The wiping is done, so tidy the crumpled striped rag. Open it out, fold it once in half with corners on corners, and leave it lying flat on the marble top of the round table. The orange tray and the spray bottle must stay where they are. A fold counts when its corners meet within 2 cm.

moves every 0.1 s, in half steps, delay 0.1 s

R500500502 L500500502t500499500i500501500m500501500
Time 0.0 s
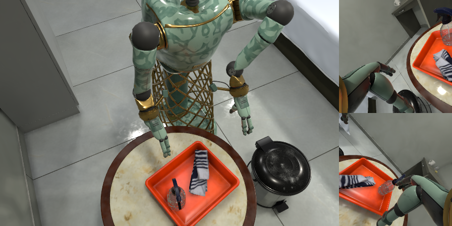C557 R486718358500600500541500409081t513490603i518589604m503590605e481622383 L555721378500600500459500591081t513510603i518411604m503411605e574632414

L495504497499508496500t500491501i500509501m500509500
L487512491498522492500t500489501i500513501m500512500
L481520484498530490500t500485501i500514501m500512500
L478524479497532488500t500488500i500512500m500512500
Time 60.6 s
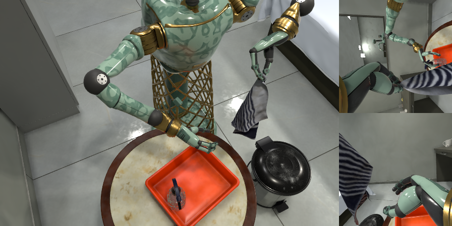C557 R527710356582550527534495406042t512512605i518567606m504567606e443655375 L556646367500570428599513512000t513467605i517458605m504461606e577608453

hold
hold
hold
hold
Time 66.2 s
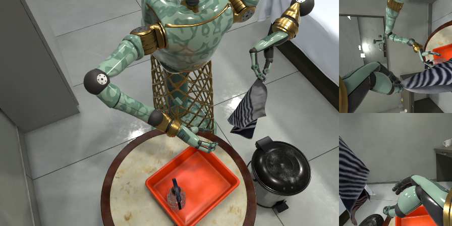C557 R527710356582550527534495406042t512512605i518567606m504567606e443655375 L556646367500570428599513512000t513467605i517458605m504461606e577608453

hold
hold
hold
hold
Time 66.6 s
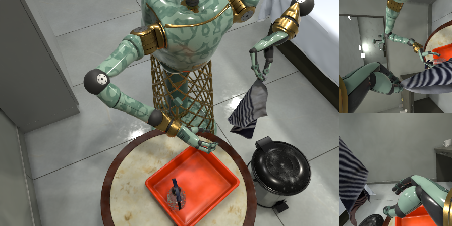C557 R527710356582550527534495406042t512512605i518567606m504567606e443655375 L556646367500570428599513512000t513467605i517458605m504461606e577608453

hold
hold
hold
hold
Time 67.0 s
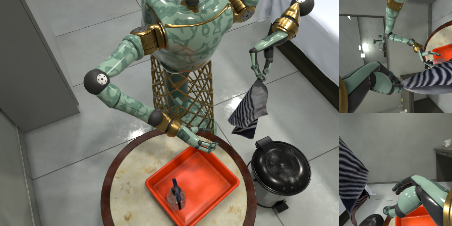C557 R527710356582550527534495406042t512512605i518567606m504567606e443655375 L556646367500570428599513512000t513467605i517458605m504461606e577608453

hold
hold
hold
hold
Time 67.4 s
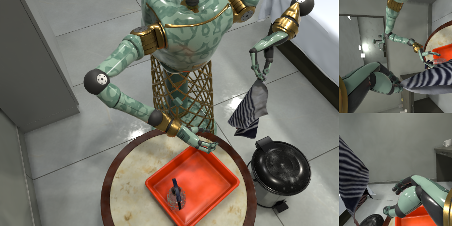C557 R527710356582550527534495406042t512512605i518567606m504567606e443655375 L556646367500570428599513512000t513467605i517458605m504461606e577608453

hold
hold
hold
hold
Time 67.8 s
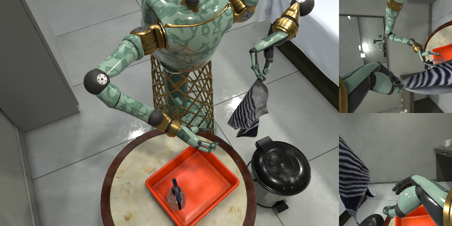C557 R527710356582550527534495406042t512512605i518567606m504567606e443655375 L556646367500570428599513512000t513467605i517458605m504461606e577608453

hold
hold
hold
hold
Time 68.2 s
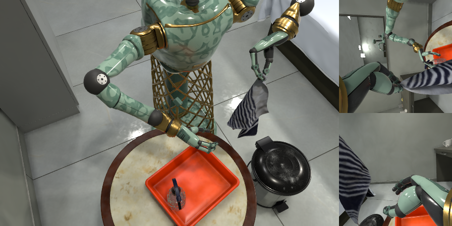C557 R527710356582550527534495406042t512512605i518567606m504567606e443655375 L556646367500570428599513512000t513467605i517458605m504461606e577608453

hold
hold
hold
hold
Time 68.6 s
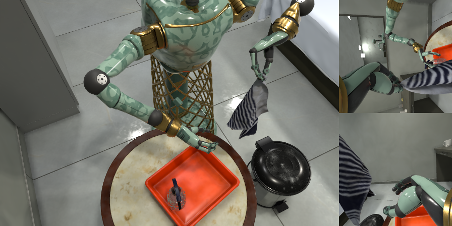C557 R527710356582550527534495406042t512512605i518567606m504567606e443655375 L556646367500570428599513512000t513467605i517458605m504461606e577608453

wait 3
R499500504 L501504504504494499500e501502498
R500502506500502502500 L501506504505486497500e504504501
R500502506 L500506502507484496500e506504500
R500502506500502500500 L502508501508482498500e505502497
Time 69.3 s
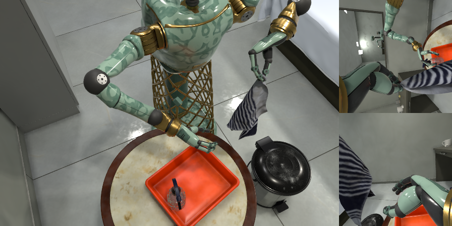C557 R526710357582550527533496406042t512512605i518567606m504567606e443655375 L556647367506572431598510519000t513467605i517458605m504461606e578608453

R498502509500504500500 L503510503510480498500e503500497
R498502509500504502500 L501510504512478497500e499500494
R499502511500504502500 L502512501514472497500e492498492
R497504511500506500500 L502514501517468496500e484496487
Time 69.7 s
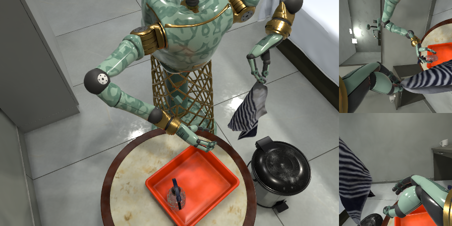C557 R526711358583551525531496405042t512512605i518567606m504567606e444654375 L557649367518577439593506535000t513467605i517458605m504461606e578608454

R497504513500506500500 L502518501520462497500e473496482
R498506515500506502500 L504522501524456498500e461494477
R496506516502508501500 L506522499527452499500e449494470
R494508518502508501500 L506524499529448499500e434498461
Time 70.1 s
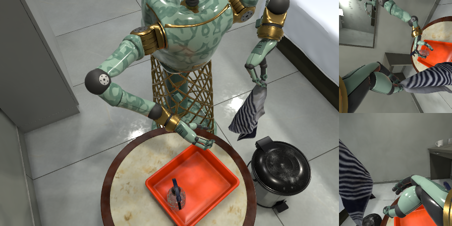C557 R525712360584551521526497403042t512512605i518567606m504567606e444654374 L558654367536585462578495562000t513466605i517458605m504461606e572607451

R495508520500510502500 L508528498532442502500
R497508521500510502500 L510530498533438506500
R497510521503510503500 L510530498533436508500e463524435
R498510523503512503500 L512530497532432510500e493530432
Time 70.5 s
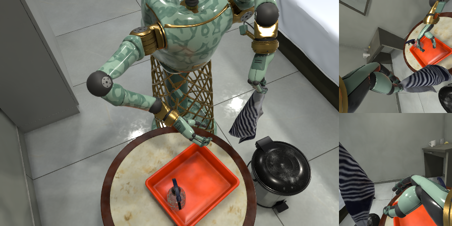C557 R524714364584552515518498402042t512512605i518567606m504567606e446655373 L560660368542591503544477587000t513466605i517457605m504461606e557608442

R498512523500514502500 L514530498526428514500e510534435
R498512523502514501500 L513528501522428515500e514536441
R498512525503514503500 L511522501516426513500e506534453
R498512523503516503500 L509516502508422508500e503528464
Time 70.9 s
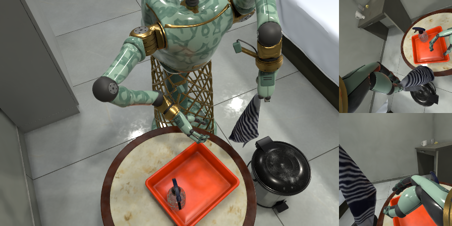C557 R523717369584554505506501400042t512512605i518567606m504567606e450660370 L562667368516590542490460591000t513466605i517457606m504461606e558616426

R501512520502516501500 L505512503503420503500e501524471
R503514518503516503500 L505510505500420500500e498522476
R505516513505516503500 L505508505498420500500e500522477
R507514511504516501500 L505508505498418500500e502524477
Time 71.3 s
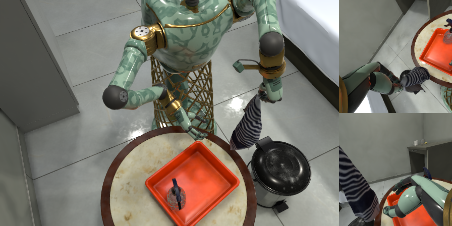C557 R523720372583555497494503400042t512512605i518567606m504567606e455665369 L562669368490589545445458572000t513466605i517457606m504461606e558619422

R509512510504518501500 L505508505500418498500e504526476
R509510512505518503500 L506506507500418498500
R511510510503516503500 L504504507500418500500
R513510509502516501500 L502502510500420500500
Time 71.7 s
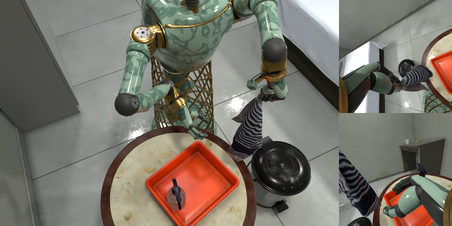C557 R525723373582557488481507402042t512512605i518567606m504567606e462672367 L562670368466589530413458525000t514466605i517457606m504462606e558623418

R515510511504516501500 L502502510500422500500
R515510511504514501500 L502502510500424500500
R515510511504514501500 L502500508500428500500
R517510510504514501500 L500500508500430500500
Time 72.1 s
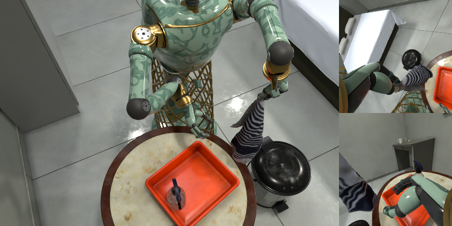C557 R528725375579558480469510405042t512512605i518567606m504567606e470678368 L562671368455589506414458471000t514466605i517457606m504462606e558626416

R517508510502512500500 L501502510500434500500
R515506511502512500500 L501502510500438500500
R515506511504512499500 L500500508500442500500
R515506509504510499500 L500500508500448500500
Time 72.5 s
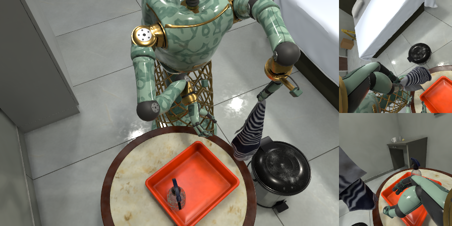C557 R531727376577558474460512409042t512512605i518567606m504567606e477684370 L562671368458589483438458433000t514466605i517457606m504462606e559627415

R513506509502508501500 L500502506500454500500
R511506510502508501500 L500502506500458500500
R510504508502508500500 L500500506500462500500
R510504506502506500500 L500500506500466500500
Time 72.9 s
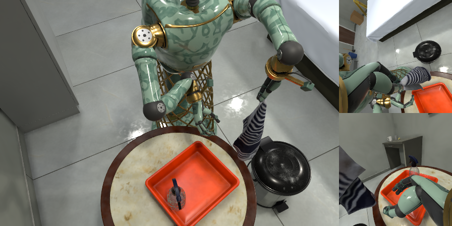C557 R534728378575559470453514413042t512512605i518567606m504567606e481687372 L562671368466589470465459416000t514466605i517457606m504462606e559626416

R510502506502504500500 L498502507500470500500
R508502506500504500500 L498502507500474500500
R505502505500504500500 L500500506500480500500
R505502505502504500500 L500500506500482500500
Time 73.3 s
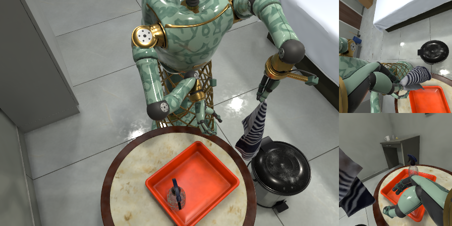C557 R536729379573559467450515415042t512512605i518567606m504567606e484689374 L562671368474589463486459410000t514466605i517457606m504462606e559625417

L499500504500484500500
R503502503500502500500 L499500504500488500500
R505502503500502500500e516488498 L499500504500490500500
R503500503500502500500e523478494 L501500504498490500500
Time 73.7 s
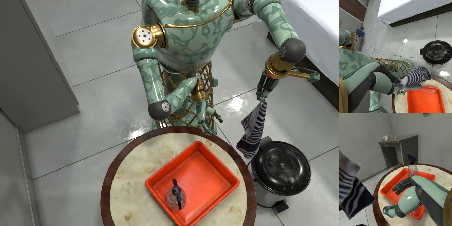C557 R537729379573559466448516416042t512512605i518567606m504567606e486689374 L562671368479589461496459409000t514466605i517457606m504462606e559624417

Re515484496 L501502504
hold
R500500502
hold
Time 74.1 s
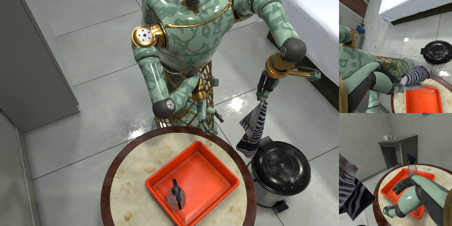C557 R537729379573559466448516416042t512512605i518567606m504567606e489687373 L562671368479589460498458409000t514466605i517457606m504462606e559624418

hold
hold
hold
hold
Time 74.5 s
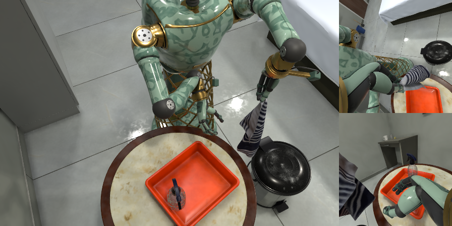C557 R537729379573559466448516416042t512512605i518567606m504567606e489687373 L562671368479589460498458409000t514466605i517457606m504462606e559624418

hold
hold
hold
hold
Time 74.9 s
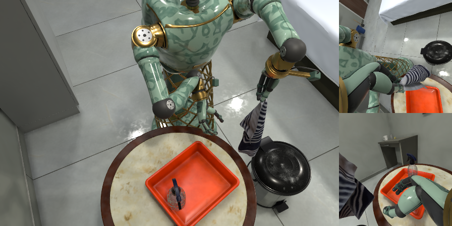C557 R537729379573560466448516416042t512512605i518567606m504567606e489687373 L562671368479589460498458409000t514466605i517457606m504462606e559624418

hold
hold
hold
hold
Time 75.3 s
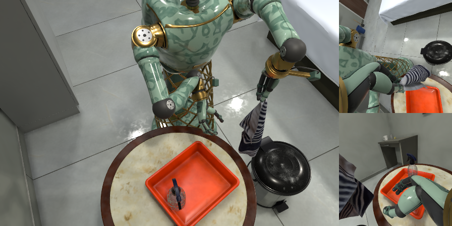C557 R537729379573560466448516416042t512512605i518567606m504567606e489687373 L562671368479589460498458409000t514466605i517457606m504462606e559624418

hold
hold
hold
hold
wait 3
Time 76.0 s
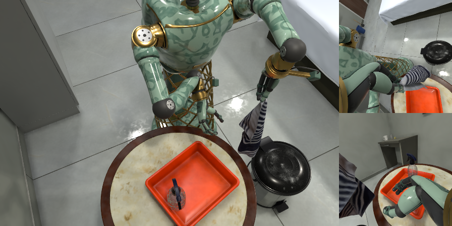C557 R537729379573559466448516416042t512512605i518567606m504567606e489687373 L562671368479589460498458409000t514466605i517457606m504462606e559624418

hold
hold
hold
hold
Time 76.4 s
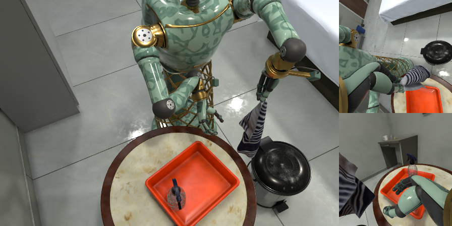C557 R537729379573559466448516416042t512512605i518567606m504567606e489687373 L562671368479589460498458409000t514466605i517457606m504462606e559624418

hold
hold
hold
hold
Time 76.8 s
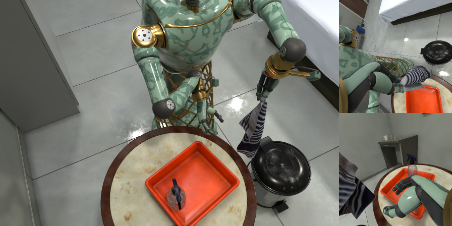C557 R537729379573560466448516416042t512512605i518567606m504567606e489687373 L562671368479589460498458409000t514466605i517457606m504462606e559624418

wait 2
L499502504500498502500
L501504504501498504500
R500502502 L501506504500498508500
R500504502 L501508506501496512500
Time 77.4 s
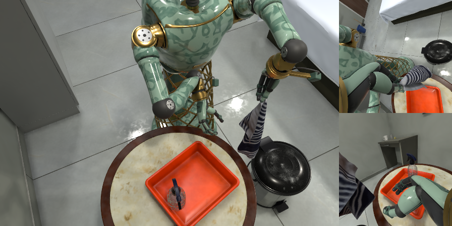C557 R537729379573559466448516416042t512512605i518567606m504567606e489687373 L562671368478589460500459409000t514466605i517457606m504462606e560624418

L501510506502494516500
R499504504 L501512504501492520500
R499506504 L503514503500490523500
R500506502 L503518505500486525500
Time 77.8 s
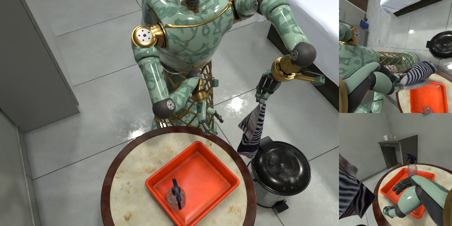C557 R537731379573559466448516416042t512512605i518567606m504567606e489688374 L562674368466585459512460409000t514466605i517457606m504462606e565625417

R500506502 L501518506501482527500e540506502
R499508502 L501516506498480525500
R499510502 L501512506497476519500
R499510502 L497508505497474513500
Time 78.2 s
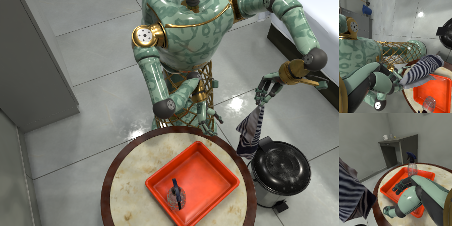C557 R537732379573560466448516416042t512512605i518567606m504567606e489688374 L562677368458578453531464412000t514466605i517457606m504462606e571625419

R499508502 L497506505498470509500
R499508502 L497504505500468506500e491486513
R499510502 L495502505499466504500e478484510
R499510502 L495500505499466502500e476484510
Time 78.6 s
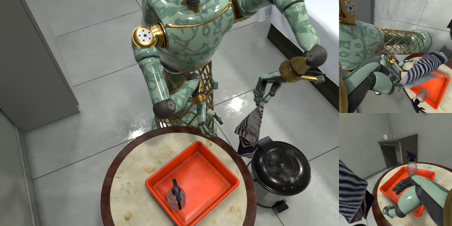C557 R537734379573559466448516416042t512512605i518567606m504567606e489689375 L562678368465575443553466423000t514465605i517457606m504462606e572621423

R499508502 L497500505499468502500
R499506502 L497502503499470502500
R499504502 L499500502500474500500
R499504502 L499500502500478500500
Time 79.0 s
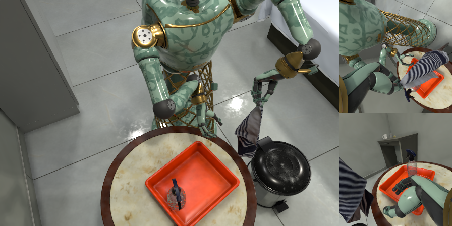C557 R537736380573559466448516416042t512512605i518567606m504567606e489690375 L562678369479573436571466438000t514465605i517457606m504462606e567616427

R499504502 L497500503500484500500e482498501
L497500503500488500500
R500502500 L497500503500490500500e486500495
L499500502500494500500e488502495
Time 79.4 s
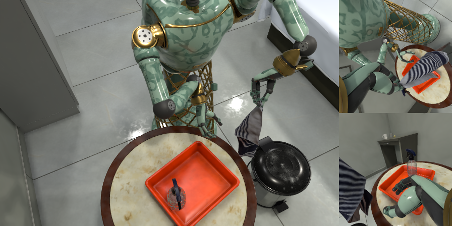C557 R537737380573560466448516416042t512512605i518567606m504567606e489691375 L562678369487574433578466447000t514465605i517457606m504462606e564615428

hold
hold
hold
R499500502
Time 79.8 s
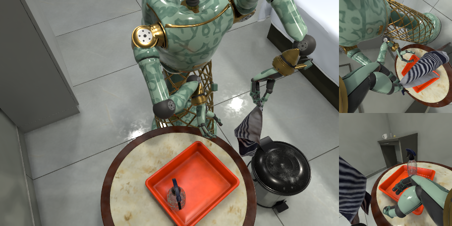C557 R537737380573560466448516416042t512512605i518567606m504567606e489691375 L562678368488573433579466449000t514465605i517457606m504462606e562615428

L499500502500498500500
hold
hold
hold
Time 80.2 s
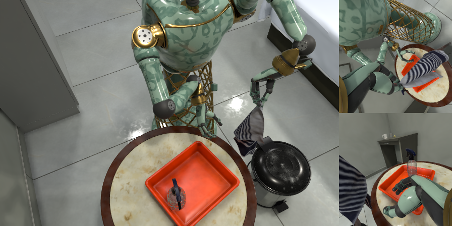C557 R537737380573560466448516416042t512512605i518567606m504567606e489691375 L562678368489574433579466449000t514465605i517457606m504462606e562615428

hold
hold
hold
hold
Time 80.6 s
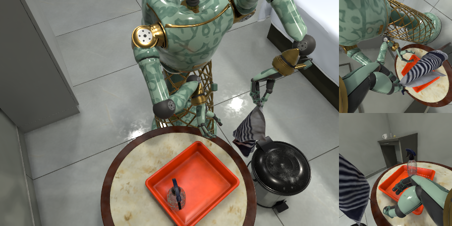C557 R537737380573560466448516416042t512512605i518567606m504567606e489691375 L562678368489574433579466449000t514465605i517457606m504462606e562615428

hold
hold
hold
hold
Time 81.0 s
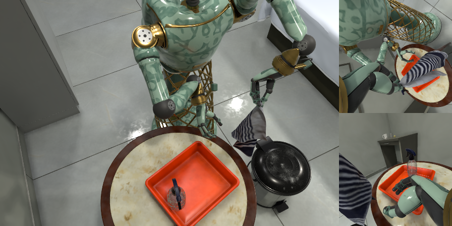C557 R537737380573560466448516416042t512512605i518567606m504567606e489691375 L562678368489574433579466449000t514465605i517457606m504462606e562615428

hold
hold
hold
hold
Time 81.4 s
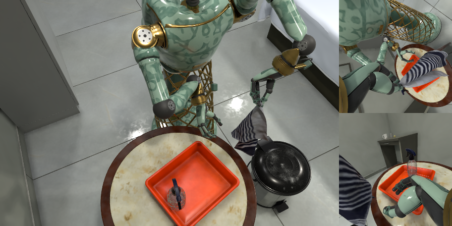C557 R537737380573560466448516416042t512512605i518567606m504567606e489691375 L562678368489574433579466449000t514465605i517457606m504462606e562615428

hold
hold
hold
hold
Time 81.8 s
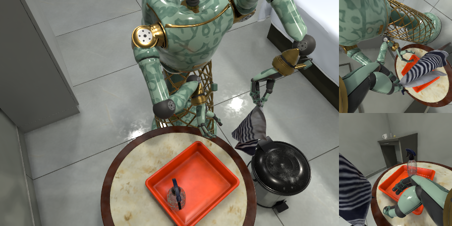C557 R537737380573560466448516416042t512512605i518567606m504567606e489691375 L562678368489574433579466449000t514465605i517457606m504462606e562615428

hold
hold
hold
hold
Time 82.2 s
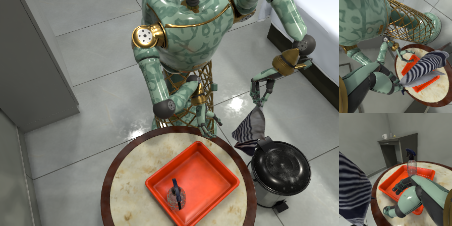C557 R537737380573560466448516416042t512512605i518567606m504567606e489691375 L562678368489574433579466449000t514465605i517457606m504462606e562615428

hold
hold
hold
hold
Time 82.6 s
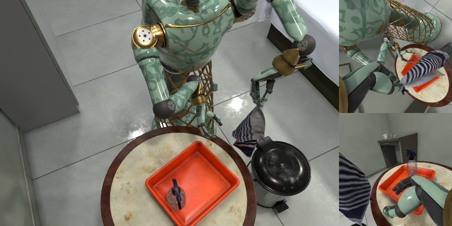C557 R537737380573560466448516416042t512512605i518567606m504567606e489691375 L562678368489574433579466449000t514465605i517457606m504462606e562615428

hold
hold
hold
hold
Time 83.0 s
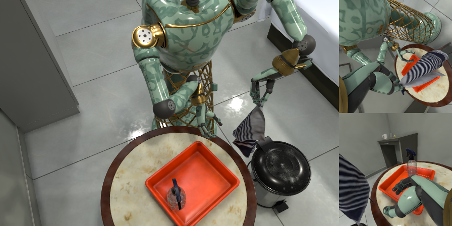C557 R537737380573560466448516416042t512512605i518567606m504567606e489691375 L562678368489574433579466449000t514465605i517457606m504462606e562615428

hold
hold
hold
hold
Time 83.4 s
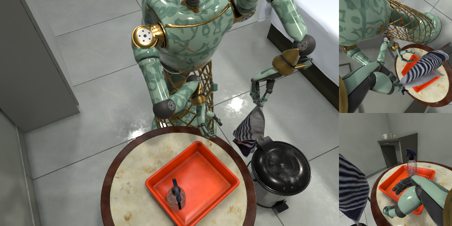C557 R537737380573560466448516416042t512512605i518567606m504567606e489691375 L562678368489574433579466449000t514465605i517457606m504462606e562615428

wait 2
R516508498491500490500t500503500i500498500m500498500
R531516494482500480500t500506500i500494500m500495500
R535518493478500477500m500495500
R533518493478502477500t500503500i500497500m500499500
